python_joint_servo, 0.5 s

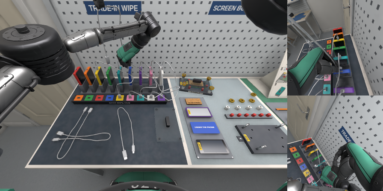R joints 123 -2 -84 55 91 -78 34, 542 137 425, 1 1 -100, 89 46 1, 0, tips 18 40 107, 19 52 108, 7 44 63, -10 43 56, -22 42 51. L joints 100 4 -96 55 67 -113 159, 608 87 196, 35 4 -94, 29 -95 7, 0, tips 9 -36 126, 17 -48 124, 6 -44 66, -10 -42 59, -21 -41 54. Torso joints 287. Base. Head 0 43. Camera 118 0 490, 67 0 -74, 0 -100 0
right.servo_j([2.153, -0.029, -1.473, 0.964, 1.593, -1.362, 0.585])
right.gripper.move(0.000)
right.move_thumb(0.018, 0.040, 0.107)
right.move_index(0.019, 0.052, 0.108)
right.move_middle(0.007, 0.044, 0.063)
right.move_ring(-0.010, 0.043, 0.056)
right.move_little(-0.022, 0.042, 0.051)
left.servo_j([1.751, 0.068, -1.669, 0.961, 1.178, -1.966, 2.780])
left.gripper.move(0.000)
left.move_thumb(0.009, -0.036, 0.126)
left.move_index(0.017, -0.048, 0.124)
left.move_middle(0.006, -0.044, 0.066)
left.move_ring(-0.010, -0.042, 0.059)
left.move_little(-0.021, -0.041, 0.054)
torso.move(0.287)
base.move(0.000, 0.000, 0.000)
head.move(-0.001, 0.756)

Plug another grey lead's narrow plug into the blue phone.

right.servo_j([2.175, -0.009, -1.448, 0.983, 1.589, -1.359, 0.582])
right.move_thumb(0.018, 0.046, 0.103)
right.move_index(0.020, 0.047, 0.105)
right.move_middle(0.007, 0.045, 0.063)
left.servo_j([1.778, 0.096, -1.650, 1.014, 1.189, -2.000, 2.770])
left.move_thumb(0.015, -0.051, 0.123)
left.move_index(0.018, -0.042, 0.122)
left.move_middle(0.006, -0.044, 0.067)
left.move_ring(-0.010, -0.042, 0.060)
left.move_little(-0.022, -0.041, 0.055)
